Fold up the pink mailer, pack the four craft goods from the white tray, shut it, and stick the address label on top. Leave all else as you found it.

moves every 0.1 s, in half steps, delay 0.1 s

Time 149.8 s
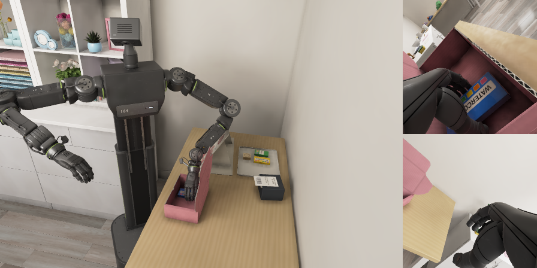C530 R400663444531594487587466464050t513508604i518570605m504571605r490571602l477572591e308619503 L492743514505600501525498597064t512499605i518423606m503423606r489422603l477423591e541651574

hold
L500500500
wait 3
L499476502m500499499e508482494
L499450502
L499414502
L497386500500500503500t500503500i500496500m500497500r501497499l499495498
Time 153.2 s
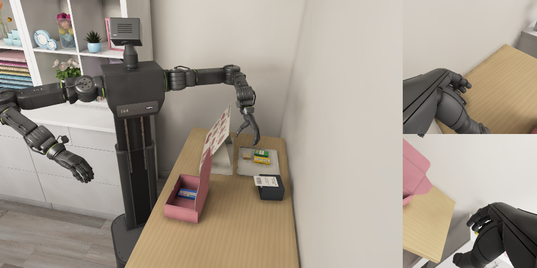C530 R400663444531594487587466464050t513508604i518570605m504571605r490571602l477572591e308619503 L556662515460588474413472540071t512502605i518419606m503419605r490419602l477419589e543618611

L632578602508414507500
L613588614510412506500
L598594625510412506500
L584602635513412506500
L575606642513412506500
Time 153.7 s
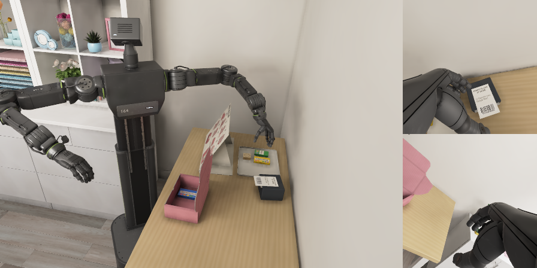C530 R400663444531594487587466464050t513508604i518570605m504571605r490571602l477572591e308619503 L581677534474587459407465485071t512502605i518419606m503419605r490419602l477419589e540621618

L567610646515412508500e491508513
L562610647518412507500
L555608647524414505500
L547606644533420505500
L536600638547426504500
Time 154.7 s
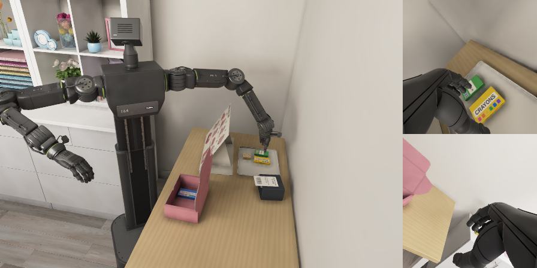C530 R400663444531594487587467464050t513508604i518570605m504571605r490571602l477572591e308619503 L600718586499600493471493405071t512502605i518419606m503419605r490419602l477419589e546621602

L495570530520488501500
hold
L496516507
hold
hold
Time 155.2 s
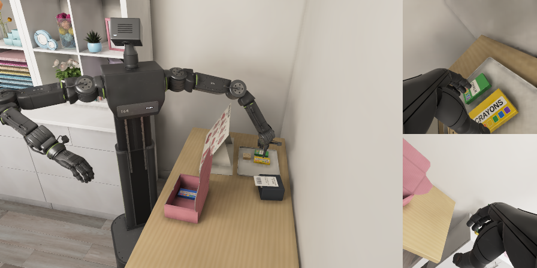C530 R400663444531594487587467464050t513508604i518570605m504571605r490571602l477572591e308619503 L599728591498600505479505402071t512502605i518419606m503419605r490419602l477419589e548631589

hold
L500524503t500498500i500502500m500503500r500502500l500501500
L500546506t500496500i500501500m500501500
L500560506t501491501i500504500m500503500
L499558504t500499500i500499500m500501500
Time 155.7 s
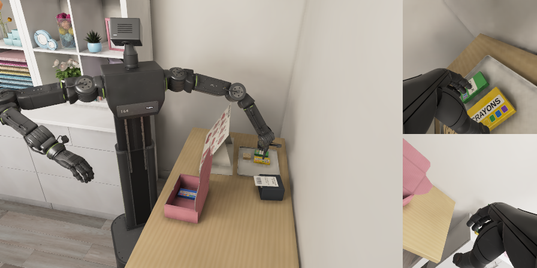C530 R400663444531594487587466464050t513508604i518570605m504571605r490571602l477572591e308619503 L600733592498600505478505402067t512499605i518420606m503420605r490420602l477422591e547634586

L499552502t500502500i500501500
L499544502
L497530503
L499516502
hold
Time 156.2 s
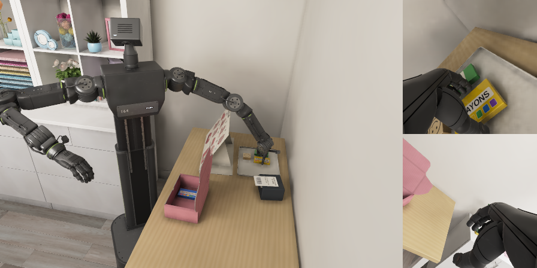C530 R400663444531594487587467464050t513508604i518570605m504571605r490571602l477572591e308619503 L600742592498600505478505402066t512500605i518422606m503421605r490420602l477423591e544644580

Lt500499500i500501500m500503500r500503500l499503501
Lt500497500i500504500m500505500r500506500l499505501
Lm500505500l500505501
Lt500497500i500504500m500505500r500505500l500502499
Lt500497500i500504500m500505500r500505500
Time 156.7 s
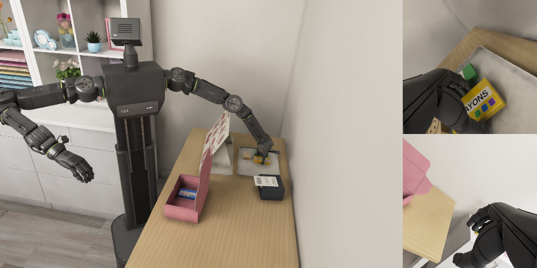C530 R400663444531594487587467464050t513508604i518570605m504571605r490571602l477572591e308619503 L600742592498600505478505402059t512497605i518425606m503426605r490426602l478430593e544646580

Lt500497500i500504500m500505500r500505500
Lt500497500i500504500m500505500r500505500l499502499
Lt500501500i500504500m500502500r500505500l500505500
Li500504500m500499500r500500501l500506500
Li500504500r500499500l500506500
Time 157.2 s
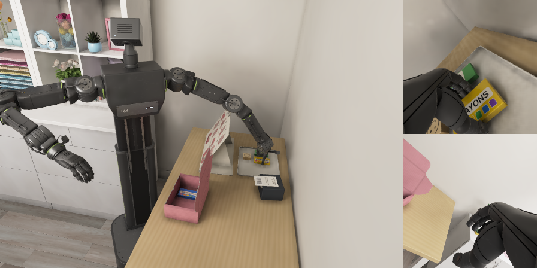C530 R400663444531594487587467464050t513508604i518570605m504571605r490571602l477572591e308619503 L600742592498600505478505402054t513497605i518431606m503431605r490432602l477433591e544646580

Lt500501500i500502500l500506500
Lt500494500i500502500m500502500r500501500l500499500
Lt500488500i500505499m500504500
Lt501483499i500507499m500505499r500502500
Li500508499
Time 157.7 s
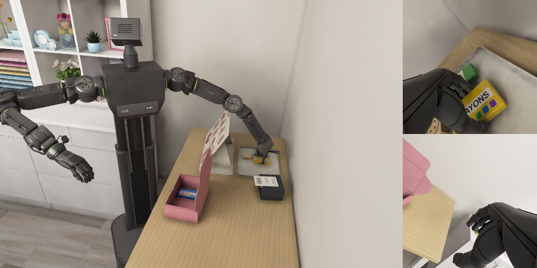C530 R400663444531594487587467464050t513508604i518570605m504571605r490571602l477572591e308619503 L600742592498600505478505402052t513496605i518432605m503431605r490431602l477435591e544646580

Lt501484499i499510499m500505499r500503499l500501500
Lm500506499
Lt500485499
Li500510499r500502500
hold
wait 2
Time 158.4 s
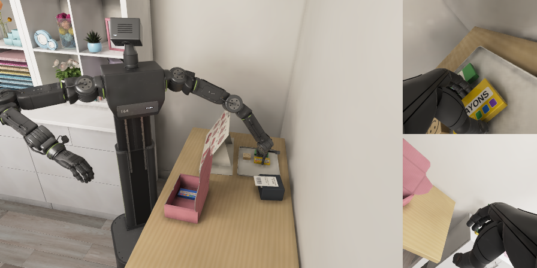C530 R400663444531594487587467464050t513508604i518570605m504571605r490571602l477572591e308619503 L600742592498600505478505402050t513495605i518432605m503432605r489432602l477436591e544646580

hold
L497498500
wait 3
L499466502
L497432500
L497396495496504499500
L496378483489510498500
L493374457470522495500t499484499i500509499m501504500
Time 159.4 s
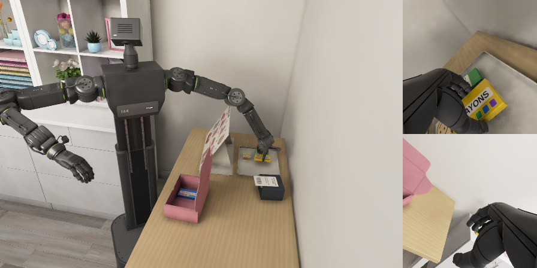C530 R400663444531594487587467464050t513508604i518570605m504571605r490571602l477572591e308619503 L600734591499600505478505403050t513495605i518432605m503432605r489432602l477436591e547636585

L491378428451536492500
L488382402440548490500
L482384386437556490500
L475386377444564491500
L466388372453570493500
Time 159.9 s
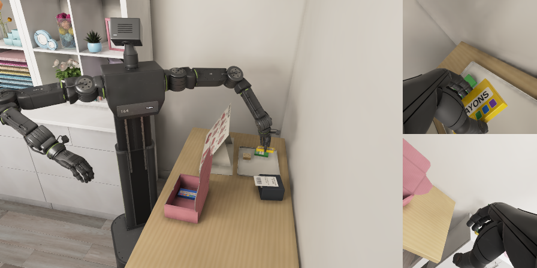C530 R400663444531594487587466464050t513508604i518570605m504571605r490571602l477572591e308619503 L598711577501597477456480412050t512495605i518432605m504432605r489432602l477436591e544619609

L454388367466576494500
L445390365475582492500
L440390365481584491500
L435390364485586492500
L430394367488586492500
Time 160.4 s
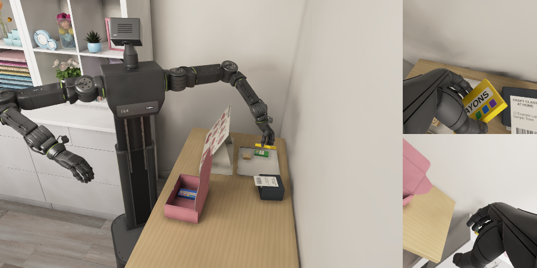C530 R400663444531594487587467464050t513508604i518570605m504571605r490571602l477572591e308619502 L589690550487590458420466451050t512495605i518432605m504432605r489432602l477436591e539616619

L422398371488588492500
L408406380489586491500
L395412389491586492500
L377422401491584492500
L362428412494584492500
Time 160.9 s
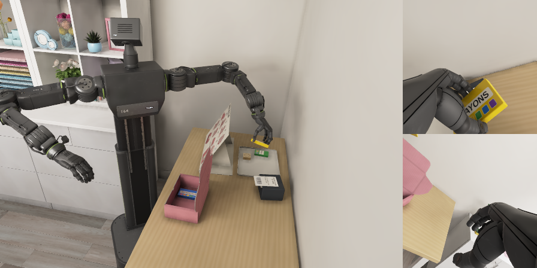C530 R400663444531594487587467464050t513508604i518570605m504571605r490571602l477572591e308619503 L573671526469588464405469505050t512495605i518432605m504432605r489432602l477436591e541616615

L347436420494584492500
L339440426495584493500
L334444429495584493500
L332444431497582495500
L331444432497582495500
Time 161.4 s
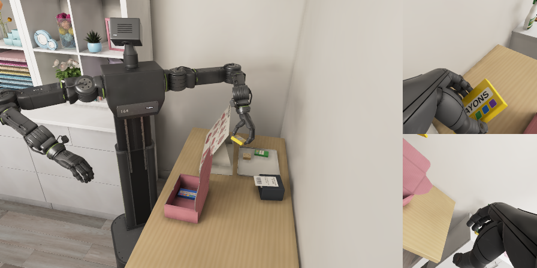C530 R400663444531594487587467464050t513508604i518570605m504571605r490571602l477572591e308619503 L544658510459590482421476556050t512495605i518432605m504432605r489432602l477436591e545615608

Re499500502 L332448433497582495500e525490392
L333460436494582495500
L337478440491578495500
L345504447486574498500t501484499m500505499
L354532452480570504500
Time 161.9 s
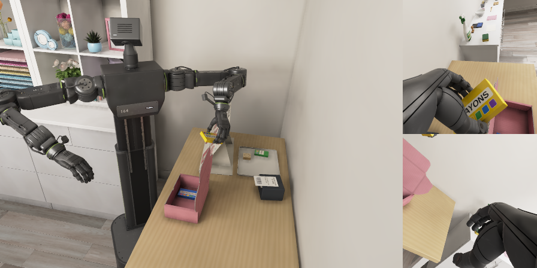C530 R400663444531594487587467464050t513508604i518570605m504571605r490571602l477572591e308619503 L512649498460591502461481590050t512495605i518432605m504432605r489432602l477436591e549614588

L363566460474566509500
L372594468470562513500e494540428
L384620475468556515500
L397636481468550512500
L419646493472542502500
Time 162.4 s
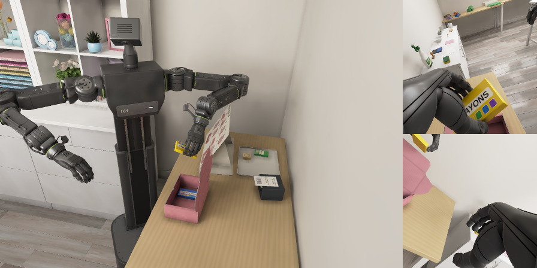C530 R400663444531594487587466464050t513508604i518570605m504571605r490571602l477572591e308619503 L486662489458591506504496600050t513495605i518432605m503432605r489432602l477436591e549620572

L444652504475532489500
L474658517481520470500
L503662530484510454500
L527664539488500441500
L540660543490494435500
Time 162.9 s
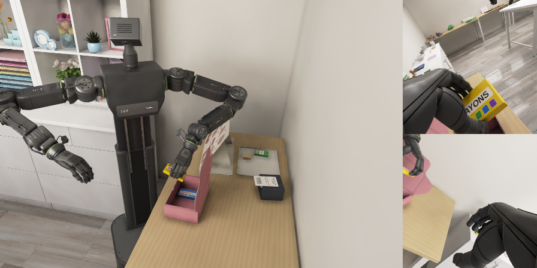C530 R400663444531594487587466464050t513508604i518570605m504571605r490571602l477572591e308619503 L477691489468595500525509596050t513495605i518432605m503432605r489432602l477436591e546634566

L538644536494492447500e475572505
L526622525496492462500
L515584516
hold
hold
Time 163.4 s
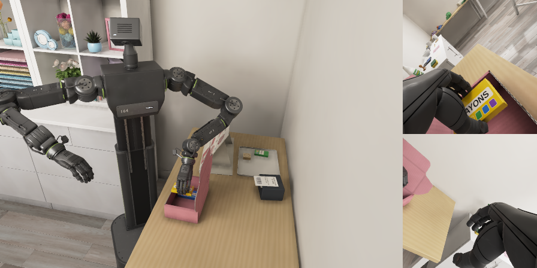C530 R400663444531594487587466464050t513508604i518570605m504571605r490571602l477572591e308619503 L484718495500600495524505597050t513495605i518432605m503432605r489432602l477436591e542648567

hold
hold
L499500502
L500504500
L500528500500502500500
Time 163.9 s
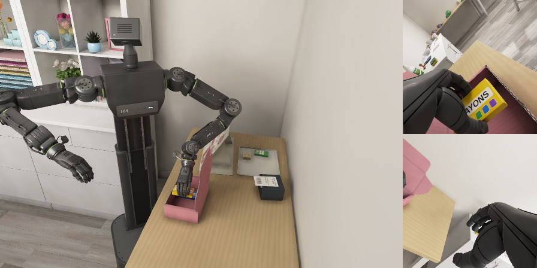C530 R400663444531594487587466464050t513508604i518570605m504571605r490571602l477572591e308619503 L484721495501600495523505597050t513495605i518432605m503432605r489432602l477436591e541649567

L501556498
L501576498500504500500
L501584498
L500578500
L500568500498502499500
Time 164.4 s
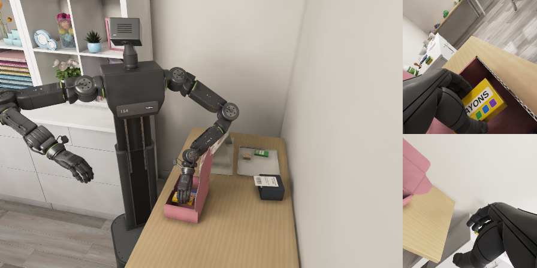C530 R400663444531594487587466464050t513508604i518570605m504571605r490571602l477572591e308619503 L484733494501600495525505597050t513495605i518432605m503432605r489432602l477436591e538654566

L502554501
L500542503t500488499i500507499m500504499r501502500
L500528503t500496500i500502500m500501500r500501500
Lt500501500i500499500m500499500r500499500l500499500
Lt500501500i500498500m500498500r500498500l500498500
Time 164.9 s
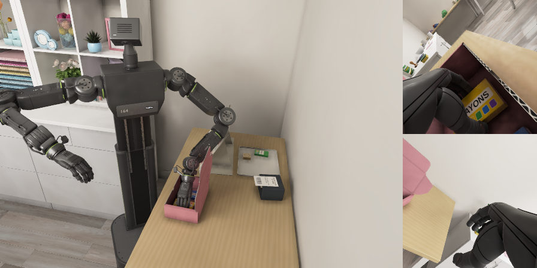C530 R400663444531594487587466464050t513508604i518570605m504571605r490571602l477572591e308619503 L484742494501600494526505596052t513496604i518432605m503432605r490432602l477436591e534660566

Lt500501500i500498500m500498500r500497500l500497500
Lt500502500i500497500m500497500r500497500l500497500
Lt500505500i500493500m500493500r500493500l500493500
Lt500505500i500491500m500491500r500491500l500488499
Lt500502500
Lt500499500
